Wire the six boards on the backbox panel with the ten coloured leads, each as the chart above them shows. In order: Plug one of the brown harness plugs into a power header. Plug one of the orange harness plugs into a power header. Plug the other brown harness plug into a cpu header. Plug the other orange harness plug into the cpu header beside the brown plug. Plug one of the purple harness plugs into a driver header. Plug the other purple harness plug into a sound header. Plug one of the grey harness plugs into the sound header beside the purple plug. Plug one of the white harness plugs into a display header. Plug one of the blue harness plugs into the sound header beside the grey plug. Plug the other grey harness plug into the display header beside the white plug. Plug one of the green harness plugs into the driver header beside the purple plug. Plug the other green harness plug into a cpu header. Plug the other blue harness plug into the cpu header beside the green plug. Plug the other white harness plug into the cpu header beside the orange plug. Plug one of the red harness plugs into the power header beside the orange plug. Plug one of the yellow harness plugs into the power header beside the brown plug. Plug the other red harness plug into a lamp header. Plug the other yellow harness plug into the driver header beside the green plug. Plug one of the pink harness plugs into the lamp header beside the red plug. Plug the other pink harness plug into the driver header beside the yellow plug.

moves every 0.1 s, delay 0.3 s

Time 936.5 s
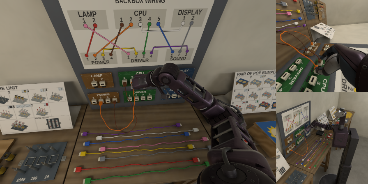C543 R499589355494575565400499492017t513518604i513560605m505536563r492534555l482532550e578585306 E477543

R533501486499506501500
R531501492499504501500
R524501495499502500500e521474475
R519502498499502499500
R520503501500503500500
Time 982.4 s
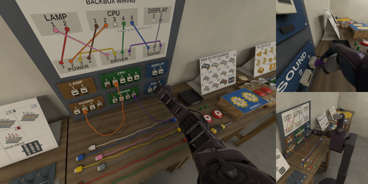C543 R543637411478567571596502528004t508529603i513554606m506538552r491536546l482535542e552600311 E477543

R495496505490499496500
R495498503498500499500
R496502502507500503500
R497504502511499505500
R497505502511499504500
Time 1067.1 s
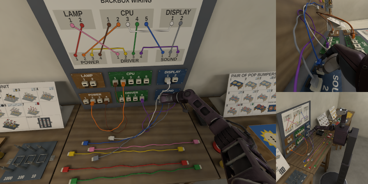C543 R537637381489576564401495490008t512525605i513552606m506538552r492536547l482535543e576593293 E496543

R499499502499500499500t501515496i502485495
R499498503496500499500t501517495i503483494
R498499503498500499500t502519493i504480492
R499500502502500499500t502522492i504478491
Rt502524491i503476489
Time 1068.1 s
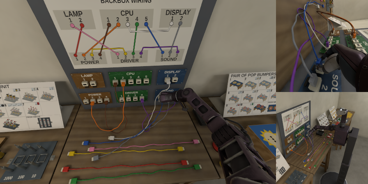C543 R537637382490576564401497489007t514525605i513552606m506538552r492536547l482535543e575593295 E496543

R499502502506500501500t505539479i508462476
R499500503502499500500t505539478i508462475
R499498505496499498500
R499497506494499498500
R499498506495499499500
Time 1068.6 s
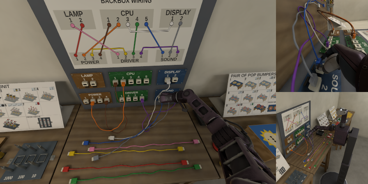C543 R537638383489573568401496489006t514526604i513552606m506537553r492536547l482535543e575594294 E496543

R499500505501499499500
R499503504508500500500
R499504504511500500500
R499504504509500500500
R498501505500500500500
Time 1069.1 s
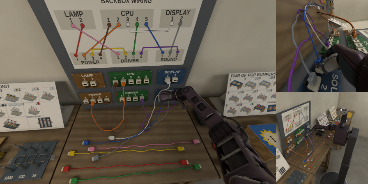C543 R537637384490576565401498486004t517529604i513554606m506537553r492536547l482535543e573593296 E496543

R498497507490500499500
R498495508485500499500
R498494507486500499500
R498498505497500500500
R498503503509500501500e507505492
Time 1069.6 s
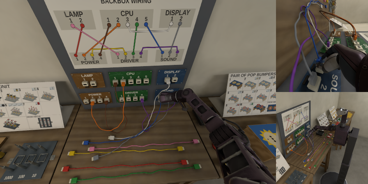C543 R536637384490576564401499486003t518531603i513556606m506537553r492536547l482535543e571591299 E496543

R499506502516500501500
R499506503515500501500
R498502505504500500500
R497498507491501499500
R497496508485501499500
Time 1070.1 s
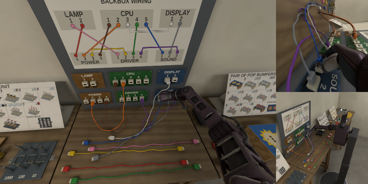C543 R536638384489572569401500485003t518532603i513556606m506537553r492536547l482535543e573593296 E496543

R498495508486500499500
R498498506497500500500
R498502504508501501500
R498503503509501501500
hold
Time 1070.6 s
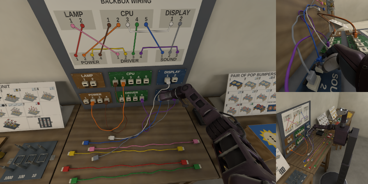C543 R537637385490582557401499484003t520532603i513556606m506537553r492536547l482535543e570588301 E496543

hold
R500501503500499502500
R502501500500497503500
R501501501
R500501502502499500500
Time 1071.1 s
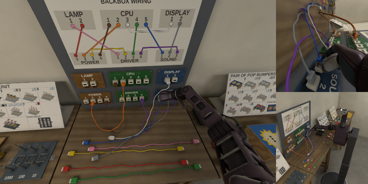C543 R536637385490576564401500484003t519532603i513557606m506537553r492536547l482535543e572591299 E496543

R500502503507499500500
R500504504511499499500
R499502505503499499500t500531481i510455474
R499498506491500499500
R498496507485500499500
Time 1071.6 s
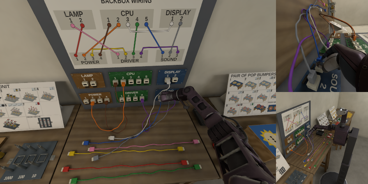C543 R537637384486572568402499480002t518534602i512558606m506537553r492536547l482535543e572593297 E496543

R498495507486500499500
R498498505497501500500
R499502503510501501500
R499505502516500501500
R499506502514501501500
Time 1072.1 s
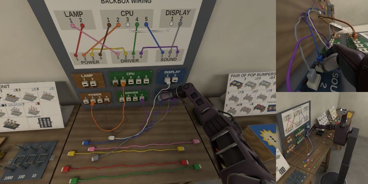C543 R537637385486582556402498479001t520535602i512559606m506537553r492536547l482535543e567588303 E496543

R498503504503501500500
R498499506491500500500
R498496507485500499500
R498495507487501499500
R498498505498501500500
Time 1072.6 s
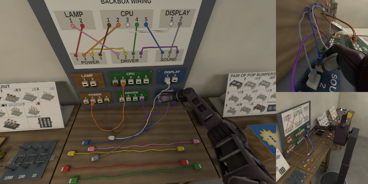C543 R537638385486573567402501479001t519535602i512559606m506537553r492536547l482535543e570591300 E496543

R498502503508501501500e509505492
R498502503508501501500
R498502503504501500500
R498501504
hold
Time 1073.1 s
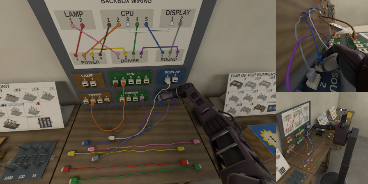C543 R537637385486577562402500478001t520535602i512559606m506537553r492536547l482535543e569589301 E496543

hold
R499501502500500502500
R501500499500500503500
R501500500500500502500
R500501501501499500500
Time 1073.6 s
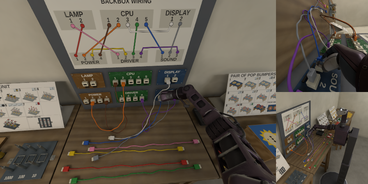C543 R537637385486576563402500478001t519535602i512559606m506537553r492536547l482535543e570589300 E496543

R499503502507499500500
R499504503511499499500
R499502504503499499500
R499498505491499499500
R499496507485500499500
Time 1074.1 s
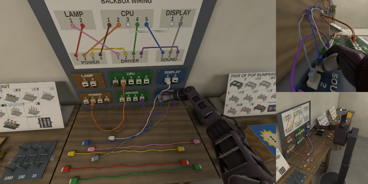C543 R538638385484570569403501476000t519536602i512560606m506537553r492536547l482535543e571592298 E496543

R499495506486501499500
R499498504497501499500
R499502502509500500500
R499505501515500501500
R499506502515501502500
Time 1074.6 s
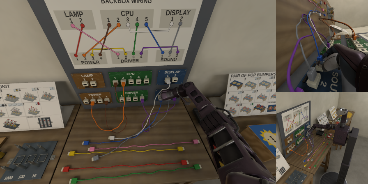C543 R538637385484581557403499475000t520536601i512560606m506537553r492536547l482535543e566586304 E496543

R499502503504501501500
R498498505491501499500
R498496507485501498500
R498495506486501499500
R498498505497501500500
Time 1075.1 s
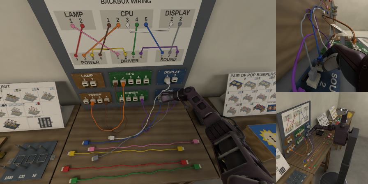C543 R538637385483574565403501475000t519536601i512561606m506537553r492536547l482535543e569590301 E496543

R498502502508500501500
R499502501509500501500
R499502503504501500500
hold
R498501503
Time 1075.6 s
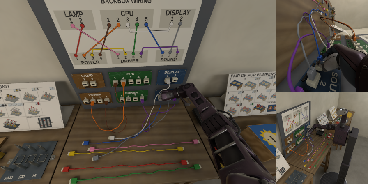C543 R538637385483576562403500474000t519536601i512560606m506537553r492536547l482535543e567588303 E496543

hold
hold
R499503504505501501500
R499504504509501501500
R499502505503501500500
R498500507493500499500
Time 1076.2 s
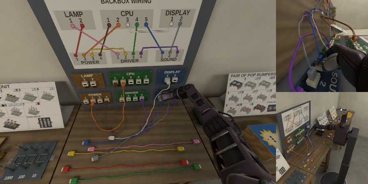C543 R538637385483574565403501474000t520537601i512561606m506537553r492536547l482535543e568590301 E496543

R498497508488500499500t499527483
R498496507489501499500
R498499506498501499500
R498502504508501500500
R499505503513501501500
